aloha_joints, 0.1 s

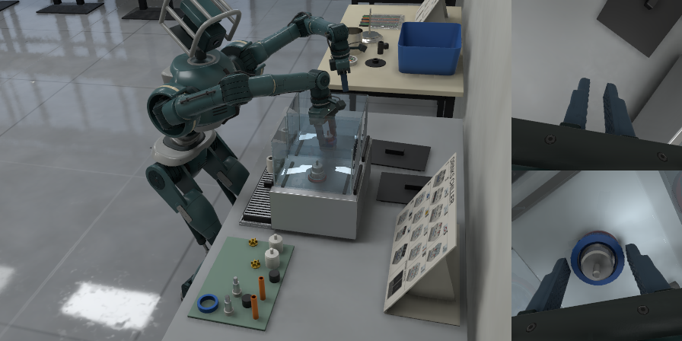R joints 118 4 -112 79 -69 75 73, 501 27 198, 18 -2 -98, -7 -100 1, 66. L joints 123 66 -106 109 -80 95 -109, 432 328 244, 13 4 -99, 49 -87 3, 18. Torso joints 266. Base. Camera 1195 -1468 1158, -46 70 -55, 85 51 -7
[2.152, 1.154, -1.853, 1.899, -1.390, 1.660, -1.900, 0.16, 2.052, 0.067, -1.963, 1.380, -1.199, 1.305, 1.271, 0.60, 0.266, 0.000, 0.000, 0.000]

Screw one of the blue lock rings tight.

[2.152, 1.155, -1.854, 1.900, -1.390, 1.660, -1.901, 0.16, 1.998, 0.138, -1.890, 1.414, -1.238, 1.290, 0.800, 0.60, 0.265, 0.000, 0.000, 0.000]
